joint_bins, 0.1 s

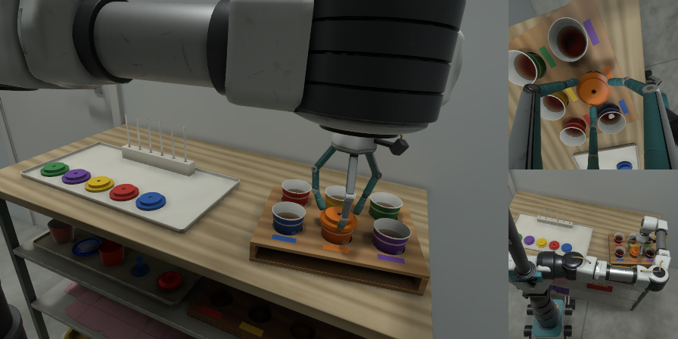R joints 81 104 -88 93 -88 81 46, 322 -621 107, 0 0 -100, -55 83 0, 68, tips 0 -40 200, 35 20 200, -35 20 199. Torso joints 374. Base. Camera -289 -568 478, 88 19 -43, 23 -97 5

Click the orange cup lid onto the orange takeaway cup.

128 128 130 128 128 130 128 86 128 127 128 128 128 128 127 129 128 128 128 128 128
